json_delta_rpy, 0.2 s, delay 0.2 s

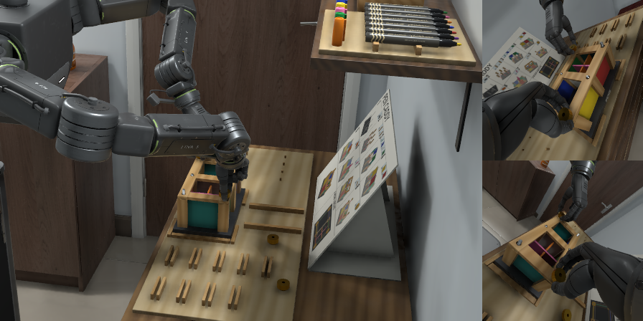R 532 -89 119, 0 -2 -100, -4 100 -2, 21, tips 12 22 104, 20 56 105, 6 56 106, -8 34 55, -18 33 50. L 442 92 118, -1 1 -100, -87 49 2, 18, tips 13 -24 104, 20 -55 105, 5 -55 105, -8 -34 54, -18 -33 49. Base. Camera 726 -1442 868, -11 89 -44, 99 14 4

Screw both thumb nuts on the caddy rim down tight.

{"right": {"position": {"x": 0.1, "y": 0.6, "z": -0.1}, "rotation": {"roll": -0.1, "pitch": 0.1, "yaw": -7.8}, "grip": 0.03, "thumb": {"thumb_x": -0.6, "thumb_y": 2.6, "thumb_z": -1.3}, "index": {"index_x": -0.1, "index_y": -2.5, "index_z": -1.1}, "middle": {"middle_x": 0.2, "middle_y": -1.1, "middle_z": 0.0}, "little": {"little_x": -0.4, "little_y": 0.0, "little_z": -1.4}}, "left": {"position": {"x": 4.3, "y": 1.2, "z": 1.1}, "rotation": {"roll": -0.3, "pitch": -0.3, "yaw": -8.0}, "grip": 0.03, "ring": {"ring_x": 0.1, "ring_y": 0.1, "ring_z": -1.4}, "little": {"little_x": -0.4, "little_y": 0.0, "little_z": -1.2}}}
